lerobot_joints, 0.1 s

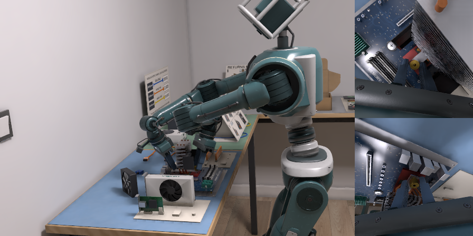R joints 75 -1 -98 47 -90 97 -168, 484 -48 49, -32 -23 -92, 60 -80 -1, 25. L joints 71 -3 -103 91 -125 95 -44, 380 -52 48, 31 23 -92, 59 -80 0, 25. Torso joints 459. Base. Camera -23 1584 638, 27 -94 -22, -96 -26 -8
{"right_j1.pos": 75.0, "right_j2.pos": -0.6, "right_j3.pos": -98.3, "right_j4.pos": 46.9, "right_j5.pos": -90.3, "right_j6.pos": 96.7, "right_j7.pos": -167.6, "right_grip.pos": 22, "left_j1.pos": 71.4, "left_j2.pos": -3.2, "left_j3.pos": -103.4, "left_j4.pos": 91.4, "left_j5.pos": -125.0, "left_j6.pos": 95.1, "left_j7.pos": -44.1, "left_grip.pos": 22, "t1.pos": 458.9, "forward.pos": 0.0, "left.pos": 0.0, "turn_left.pos": 0.0}

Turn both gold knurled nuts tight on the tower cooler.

{"right_j1.pos": 75.0, "right_j2.pos": -0.7, "right_j3.pos": -98.3, "right_j4.pos": 46.9, "right_j5.pos": -90.3, "right_j6.pos": 96.7, "right_j7.pos": -167.6, "right_grip.pos": 22, "left_j1.pos": 71.5, "left_j2.pos": -3.1, "left_j3.pos": -103.6, "left_j4.pos": 91.6, "left_j5.pos": -125.2, "left_j6.pos": 94.9, "left_j7.pos": -44.3, "left_grip.pos": 22, "t1.pos": 458.9, "forward.pos": 0.1, "left.pos": -0.1, "turn_left.pos": 0.0}
